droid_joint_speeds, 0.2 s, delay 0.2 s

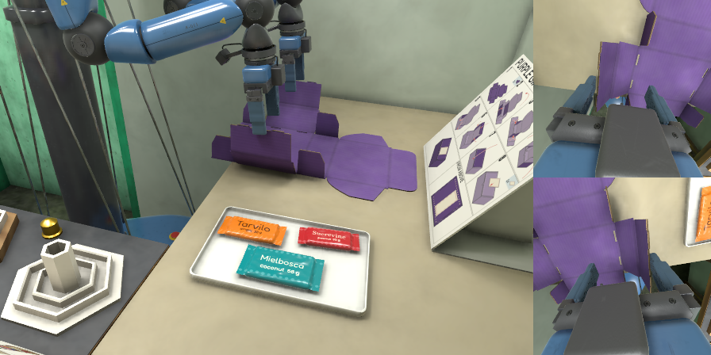R joints -17 6 103 -3 -101 18, 480 -101 132, 14 0 -99, -3 -100 0, 94. L joints -7 5 104 -1 -101 5, 487 168 131, 14 0 -99, -3 -100 0, 90. Torso joints 761. Base. Camera 675 -865 483, -20 82 -54, 96 26 4

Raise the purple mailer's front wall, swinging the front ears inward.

[-0.28, -0.51, 0.50, -0.18, 0.31, 0.24, 0.00, -0.37, 0.16, -0.22, 0.04, -0.10, -0.68, 0.00, 0.000, 0.000, 0.000, 0.00]
